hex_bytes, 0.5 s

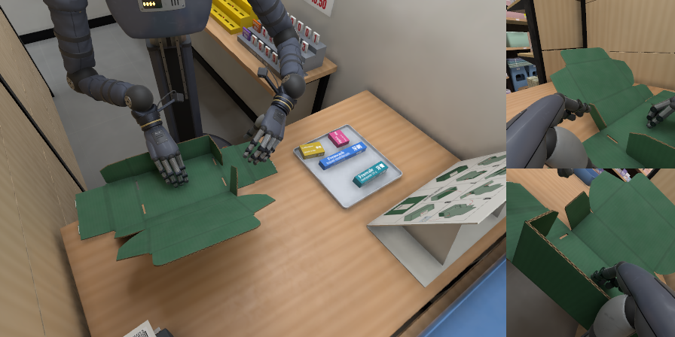R -204 727 553, 8 99 -12, 55 -15 -82, 96, tips 15 -11 123, 21 105 124, 4 107 125, -13 107 122, -28 103 103. L 9 648 582, -63 72 -29, -4 34 94, 96, tips 15 12 123, 21 -104 125, 4 -106 125, -13 -106 122, -28 -103 103. Base. Camera 734, 3 79 61, 100 -4 0

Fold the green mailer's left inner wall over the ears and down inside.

80080080080080080000D7FF7F27EE8008008008008008008008008008008008006C56FC78764A4A056A000800800800800800800800800800800800800800800800800800800
